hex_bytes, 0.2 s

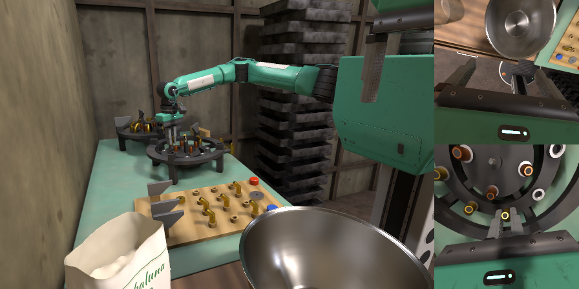R -191 317 985, 0 100 0, -59 0 -81, 14. L 227 43 282, 0 100 0, -40 0 92, 110. Base. Camera 420, 0 32 95, 100 0 0

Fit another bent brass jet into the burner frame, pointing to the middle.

7FF80180C81A7F0800BFC800800800800800800000800800800
